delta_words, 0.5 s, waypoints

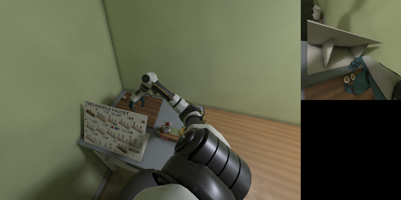R -85 509 480, 0 100 -1, -89 0 -45, 48, tips 15 15 124, 24 78 125, 6 79 126, -10 40 66, -22 39 60. Base. Head -48 42. Camera 689, 0 67 74, 100 0 0

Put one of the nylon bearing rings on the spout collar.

R right 0 tipaway 0 open 1t500500500i500500500m500500500r500500500l500500500 B553504588 E501500
